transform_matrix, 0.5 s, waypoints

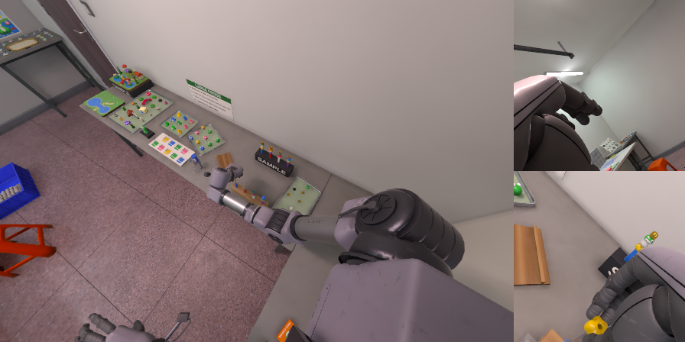R 539 -345 169, 0 0 -100, 20 -98 0, 14, tips 14 32 124, 22 61 126, 5 63 125, -12 43 56, -28 40 51. L 443 257 384, 75 26 -61, -59 -17 -79, 96, tips 15 12 123, 26 -105 124, 5 -106 125, -16 -106 122, -40 -102 103. Base. Camera 197 -56 983, 28 -42 -87, -83 -55 0
right matrix: 0.979 0.204 0.000 0.539 0.204 -0.979 -0.004 -0.345 -0.001 0.004 -1.000 0.169; gripper: 0.014; thumb: 0.014 0.032 0.124; index: 0.022 0.061 0.126; middle: 0.005 0.063 0.125; ring: -0.012 0.043 0.056; little: -0.028 0.040 0.051
left matrix: 0.308 -0.587 0.749 0.443 -0.951 -0.165 0.262 0.257 -0.030 -0.793 -0.609 0.384; gripper: 0.096; thumb: 0.015 0.012 0.123; index: 0.026 -0.105 0.124; middle: 0.005 -0.106 0.125; ring: -0.016 -0.106 0.122; little: -0.040 -0.102 0.103
base: 0.000 0.000 0.000

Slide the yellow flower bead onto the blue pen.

right matrix: 0.979 0.201 0.001 0.538 0.201 -0.979 -0.003 -0.344 0.000 0.003 -1.000 0.125; gripper: 0.000; thumb: 0.015 0.044 0.122; index: 0.021 0.054 0.124; middle: 0.005 0.058 0.123
